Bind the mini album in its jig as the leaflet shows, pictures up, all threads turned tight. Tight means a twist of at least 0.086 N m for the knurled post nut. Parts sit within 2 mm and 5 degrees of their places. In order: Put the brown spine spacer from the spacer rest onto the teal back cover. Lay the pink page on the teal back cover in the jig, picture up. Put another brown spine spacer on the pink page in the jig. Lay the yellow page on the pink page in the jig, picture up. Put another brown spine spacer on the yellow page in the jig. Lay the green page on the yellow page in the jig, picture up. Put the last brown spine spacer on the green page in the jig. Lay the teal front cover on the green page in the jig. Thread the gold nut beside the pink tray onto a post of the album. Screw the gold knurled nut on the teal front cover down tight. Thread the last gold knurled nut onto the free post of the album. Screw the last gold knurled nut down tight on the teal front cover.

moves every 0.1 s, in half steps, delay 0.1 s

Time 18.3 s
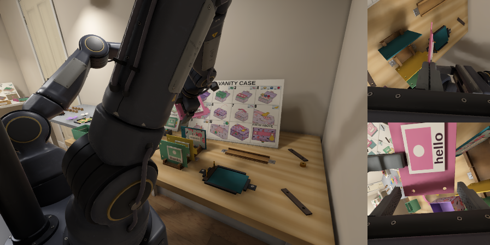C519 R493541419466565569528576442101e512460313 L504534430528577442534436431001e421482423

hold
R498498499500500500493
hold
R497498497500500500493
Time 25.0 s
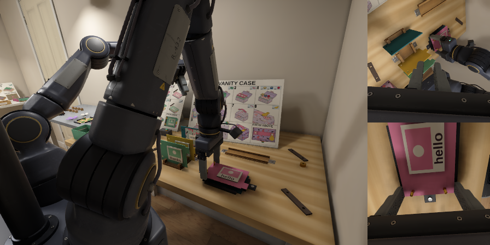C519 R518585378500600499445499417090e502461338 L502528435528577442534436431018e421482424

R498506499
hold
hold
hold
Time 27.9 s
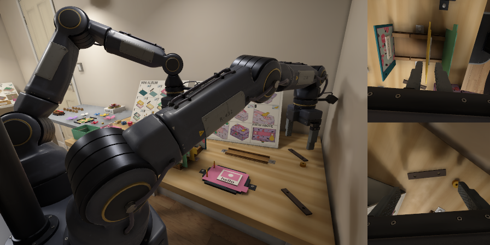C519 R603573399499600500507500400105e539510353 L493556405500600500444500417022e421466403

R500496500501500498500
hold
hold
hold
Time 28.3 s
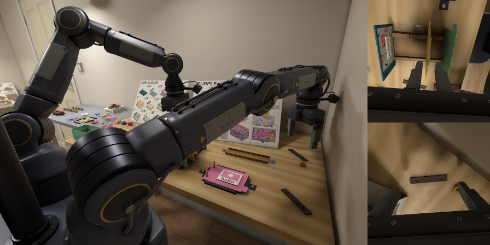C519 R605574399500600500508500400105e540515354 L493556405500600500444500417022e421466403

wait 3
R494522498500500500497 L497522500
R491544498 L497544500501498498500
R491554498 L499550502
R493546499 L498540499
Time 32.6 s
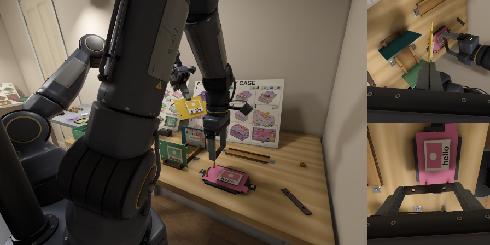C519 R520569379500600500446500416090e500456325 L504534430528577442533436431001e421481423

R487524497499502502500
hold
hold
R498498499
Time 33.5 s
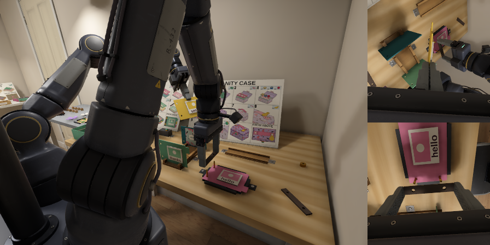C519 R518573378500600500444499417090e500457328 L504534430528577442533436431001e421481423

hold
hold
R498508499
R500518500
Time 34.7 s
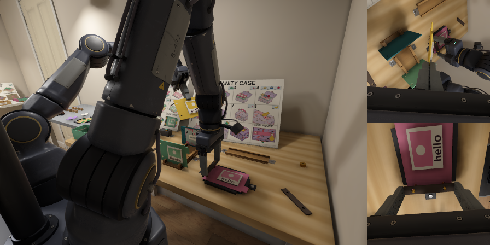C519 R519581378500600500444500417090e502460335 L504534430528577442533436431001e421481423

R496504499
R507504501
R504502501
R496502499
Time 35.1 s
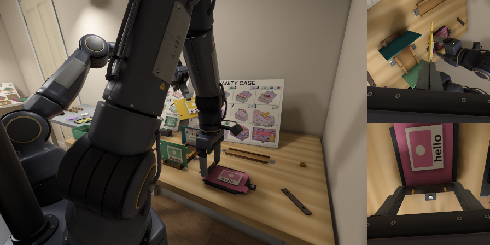C519 R519582378499600499444499417090e503460336 L504534430528577442533436431001e421481423

hold
R497500497
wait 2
R498506499
R497512500
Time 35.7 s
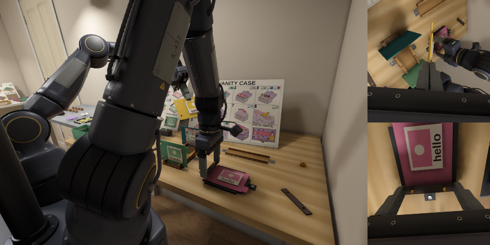C519 R518583378500600500444500417090e503460336 L504534430528577442533436431001e421481423

R497514500
R498512499500500500511
R498508499
R498502499
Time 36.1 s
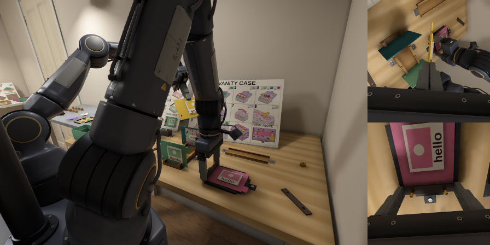C519 R518586378500600499444499417090e503461339 L504534430528577442533436431001e421481423

hold
hold
R498490499
R498478499
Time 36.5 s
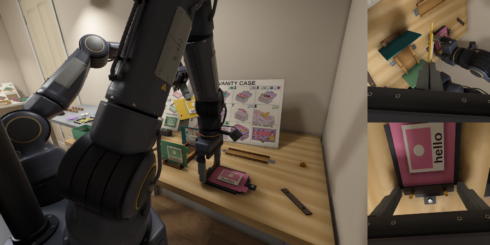C519 R518586378500600499444499417101e503461338 L504534430528577442533436431001e421481423

R497458503503498500500
R495440509508492499510
R486426522520480499500
R477418539528468498500
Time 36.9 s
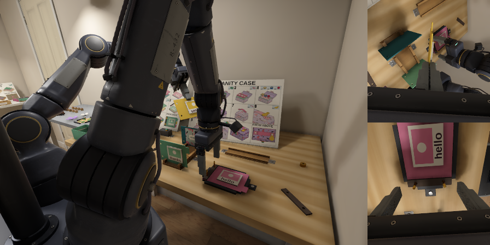C519 R518578379500600502446502416101e501458331 L504534430528577442533436431001e421481423

R471420552537460497500
R466430558542456497500
R465436559545454497500
R465436559545452497500
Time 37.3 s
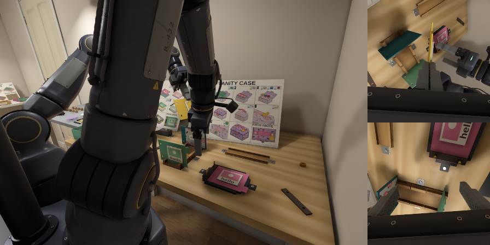C519 R511560391497595532476530408110e500455312 L504534430528577442533436431001e421481423

R463436558544452498500
R462434557544452498500
R463434555545454497500
R463434552545454497500
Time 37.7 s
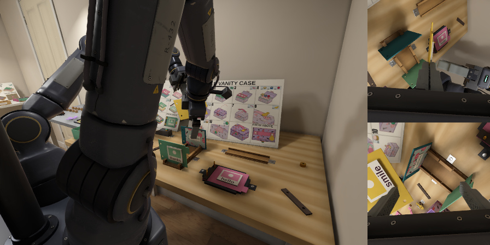C519 R503546404482580557508559420110e501455306 L504534430528577442533436431001e421481423

R468444544537460497500
R473456535528468498500
R483476520517482499500
hold
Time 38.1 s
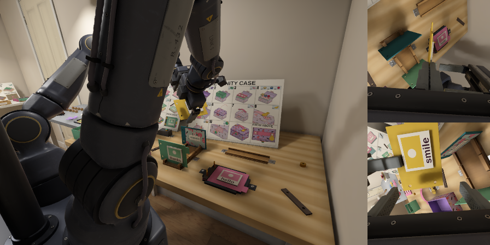C519 R498535413467565568528576441110e504456307 L504534430528577442533436431001e421481423

hold
hold
hold
R488512514500500500493
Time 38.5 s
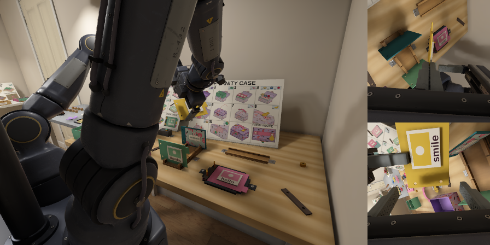C519 R497535413466564569528577442110e504457307 L504534430528577442533436431001e421481423

R479526527
R478528531
R485520524
R492510512
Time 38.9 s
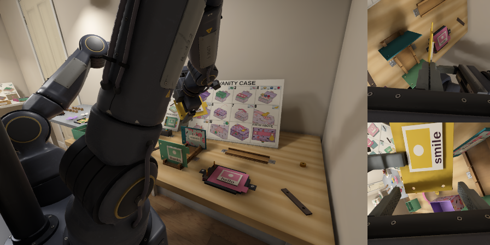C519 R494541419466564569528577442103e508458314 L504534430528577442534436431001e421481423

hold
hold
R498498499501500498493
hold
R498500499500500500500
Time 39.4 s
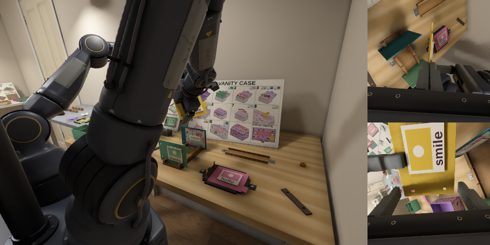C519 R494541420467564569529577443102e509459315 L504534430528577442533436431001e421481423

hold
R498498499500500500493
hold
R497498497500500500493
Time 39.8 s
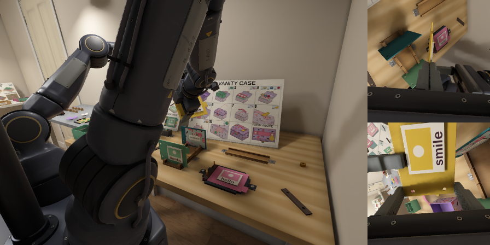C519 R494541420466564569529577443090e509459315 L504534430528577442533436431001e421481423

hold
R498498499500500500493
hold
hold
L498500499500500500517
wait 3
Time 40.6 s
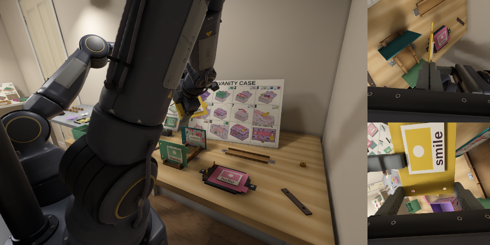C519 R494541420466564569528577442090e509459315 L504534430528576442534436431005e421482423

hold
hold
L495490503
L491478513
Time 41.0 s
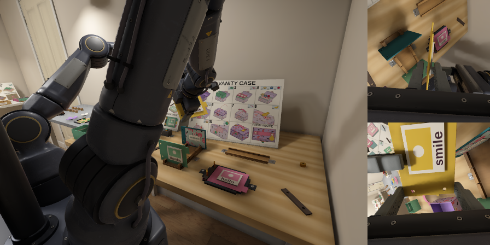C519 R494541420466564569528577442090e509459315 L504534430528576442534436431018e421482423

L487470521
R498500499 L487470521
R505506488494508500500 L490478515
R516518472483520501500 L495488506
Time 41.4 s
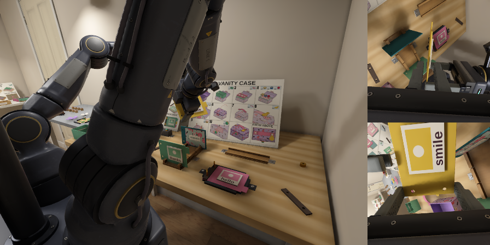C519 R494542419468565569527576441090e508458314 L502528435528576442534436431018e421482424

R528530455472530502500
R536538443463538503500
R538542438459542502500
R540542432456546502500
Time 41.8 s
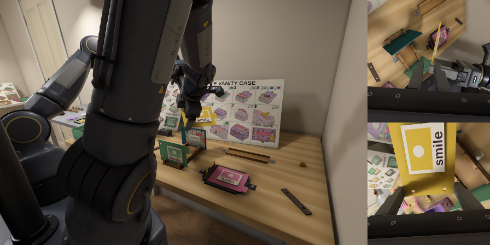C519 R501549408483581557507558419090e501455313 L502528435528576442534436431018e421482424

R540542432456546502500
R540542432456546502500
R537542432456546502500
R537542429456548502500
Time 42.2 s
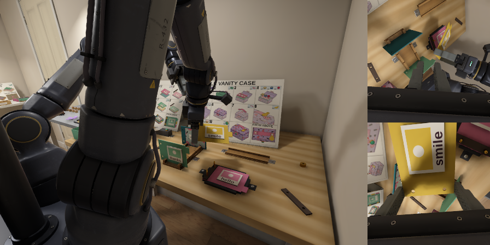C519 R510559393496595531476530408090e496454316 L502528435528576442534436431018e421482424

R536540431458546503500
R536542431458544503500
R526542446466534503500
R512542468482520500500
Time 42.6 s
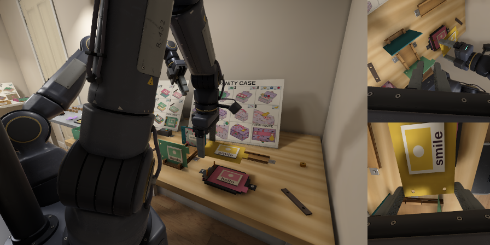C519 R518568380500600503448502415090e495455326 L502528435528576442534436431018e421482424

R505534485493508499500
hold
hold
R497498500
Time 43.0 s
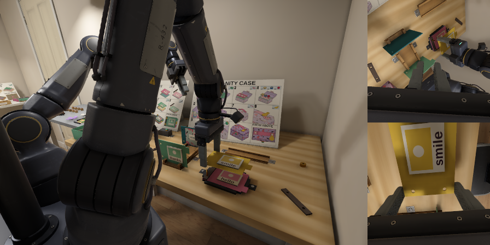C519 R518573378500600500445500417090e496456330 L502528435528576442534436431018e421482424

hold
R497508500
R497522500
R499528502
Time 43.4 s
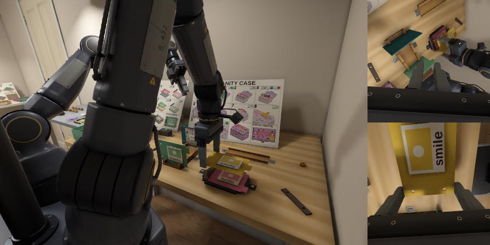C519 R518574378500600500445500417090e496456331 L502528435528576442534436431018e421482424

R500526500
R498520499
R498516499
R501514498
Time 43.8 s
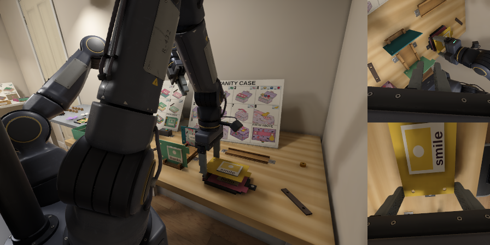C519 R518580378500600500445500417090e497458336 L502528435528576442534436431018e421482424

R506514500
R501512498
R489506498
R489502498
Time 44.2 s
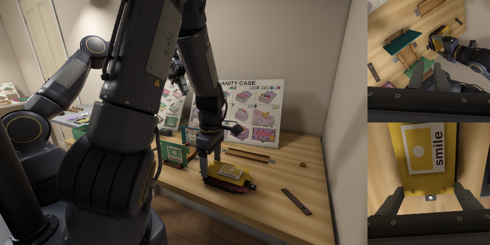C519 R518582378500600500445500417090e498459338 L502528435528576442534436431018e421482424

R503504500500500500500
R508504499
R500504500
R496502499
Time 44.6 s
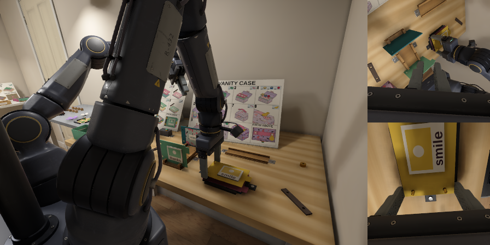C519 R519583378500600500445500417090e498460339 L502528435528576442534436431018e421482424

R496500499
hold
hold
R498504499
R498510499500500500511
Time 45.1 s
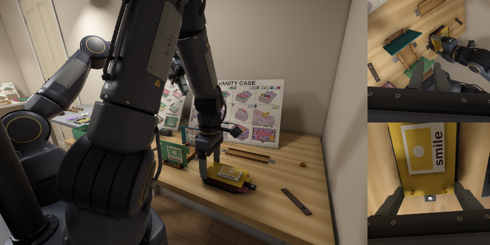C519 R518584378500600500445500417090e498460340 L502528435528576442534436431018e421482424

hold
hold
R498500499
R498498499 L497502495503502500504
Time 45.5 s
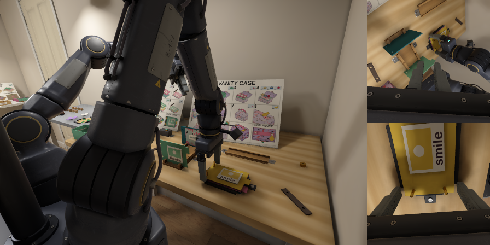C519 R518585378500600500445500417101e499460341 L502528435528576442534436431018e421482424

R498490499 L488514477511514499500
R500478497 L480528456521528497500
R504460495 L474540438531540498500
R512448489500494500504 L471546430535548499500
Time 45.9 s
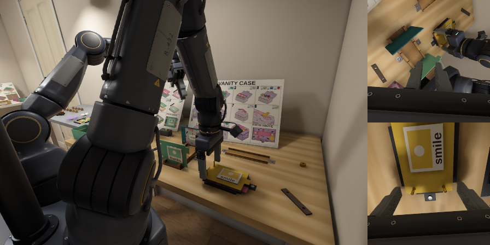C519 R519581378500600500445500417101e497458337 L498534427519584449518446418022e418476419

R538452472500484500500 L469548429535550499500
R565464455500474500500 L470550427537550497500
R578482446500468500500 L470548427537550497500
R582494444500464500500 L470548427538552499500
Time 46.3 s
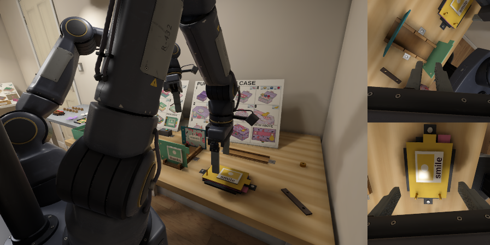C519 R531573370500600500460500408105e501457325 L492544411505595469484470406022e416468410

R584500443500464500500 L471548430538550499500
R584500443498464499500 L472546434537548497500
R581500443498464499500 L477538444531542498500
R580500444501464498500 L484526457523532498500
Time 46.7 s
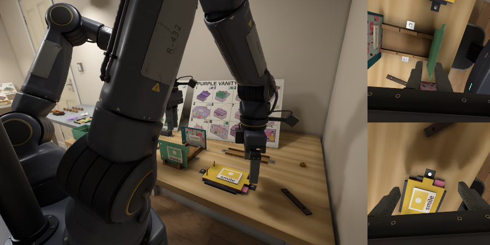C519 R549573358500600500485500401105e508459321 L487554398500600495451495413022e416463401

R584500443501464498500 L490514475511518499500
R581500446498466499500 L494504492
R565500455498472499500 L497500500500500500500
R550500464500476500500
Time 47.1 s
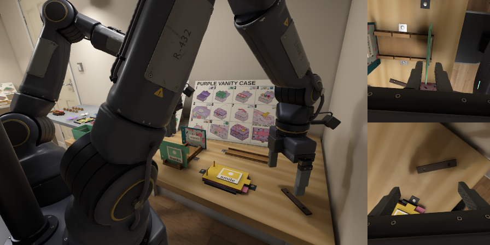C519 R566574346500600500510500400105e515462318 L486556395500600500444500417022e416462399

R525498480
hold
hold
hold
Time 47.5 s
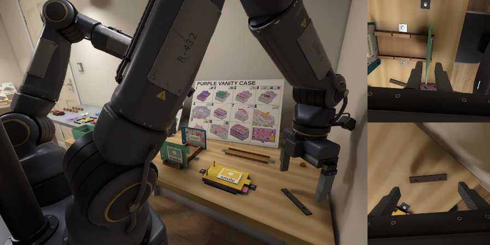C519 R569574344499600500515500401105e516463318 L486556394500600500444500417022e416462399

hold
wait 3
R494522500500498500497 L496522499
R494544500 L496544499
R494552500 L497550500
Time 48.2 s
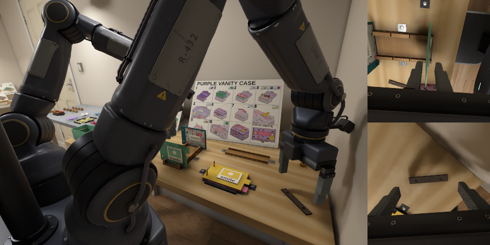C519 R569579344499600500516500401105e519465320 L486561394500600500444500417022e418463399

R496546502 L497540500
R496538502500500497500 L497524500
R497528500
R497514497
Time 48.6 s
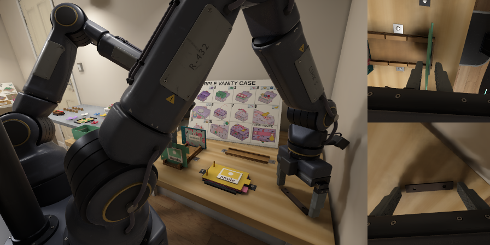C519 R569587344500600500516500401102e523469323 L486567395500600500444500417022e421464400

hold
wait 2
R497498500500500500493 L497498500500500500493
hold
hold
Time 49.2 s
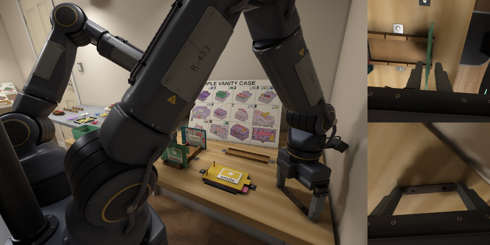C519 R569588344500600500516500401102e523469323 L486567395500600500444500417022e421464400

hold
R498498499500500500493 L498500499500500500494
hold
R497498500500500500493 L498498499500500500497
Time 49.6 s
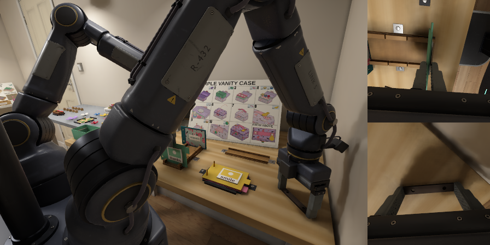C519 R569588344500600500516500401090e523469323 L486567395500600500444500417008e421465400

hold
L496498499500500500497
hold
hold
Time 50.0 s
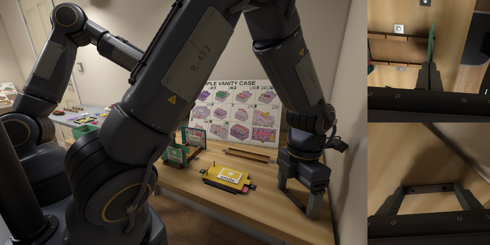C519 R569588344500600500516500401090e523469323 L486567395500600500444501417001e421464400

hold
R497472500 L495470496
R490446505500504500500 L495440496
R473428516500512500500 L497416497
R454430529500518500500 L499406504497496500500
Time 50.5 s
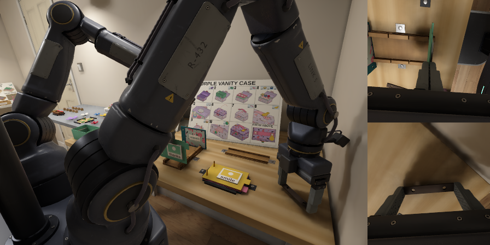C519 R567581345500600500513500401090e517464320 L486559394500600500444500417001e416462399

R436448540500524500500 L506408518489484501500
R424470548500530500500 L514422533480472501500
R420484553500534500500 L522448548470460501500
R417490553500534500500 L527472558465452501500
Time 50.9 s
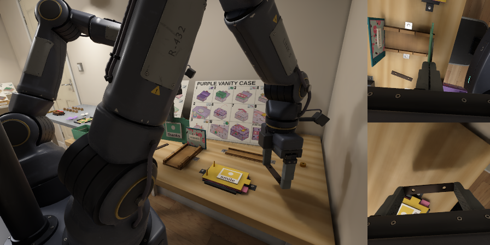C519 R553571354500600500494500400090e508459319 L488540399500600490457491410001e413462402

R415492553500536500500 L529484562462450504500
R417492553500534500500 L528490559463450503500
R417490553502534501500 L530490560465448501500
R415490553502536501500 L530488563465450501500
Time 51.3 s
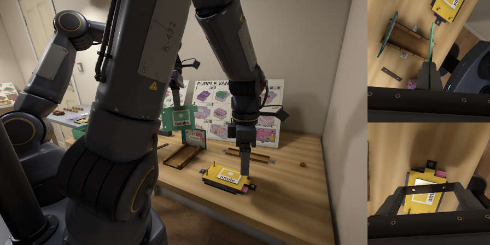C519 R536570366501600500469500405090e501456322 L495537413507593464493464407001e417470412

R417492553500536500500 L532488561465450501500
R424498548500532500500 L530490560465452501500
R449514532502520501500 L525490551470460501500
R474528515502510501500 L520492538477468502500
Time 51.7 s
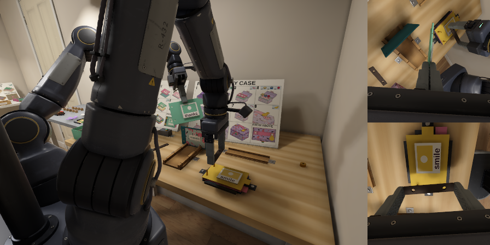C519 R519569377501600500447500415090e496455328 L502535426522581446525442423001e421479421

R490522502 L511496520487482500500
L503498505
R498500499500500500500
hold
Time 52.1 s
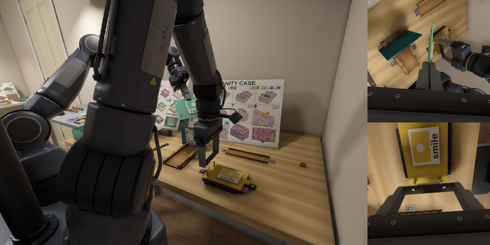C519 R518573378500600500445500417090e496456330 L504534430528577442534436431001e421481422

hold
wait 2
R500498497
hold
hold
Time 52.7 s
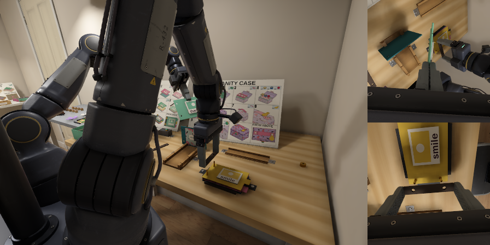C519 R518573378500600500445500417090e496456330 L504534430528577442533436431001e421481422

hold
R500508500
R502518501
R500522500
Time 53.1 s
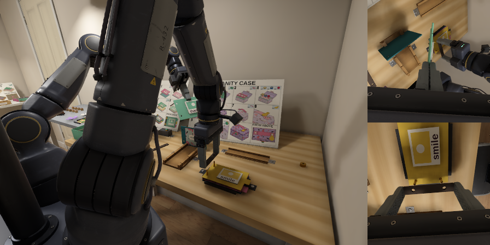C519 R518575378500600500445500417090e497457332 L504534430528577442533436431001e421481422

R498522499
R498518499
R498514499
R503514500
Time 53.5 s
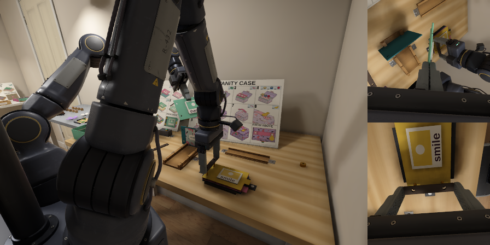C519 R518579378500600500445500417090e497458336 L504534430528577442533436431001e421481422

R506514500
R497510497
R490504497e503502500
R494502498
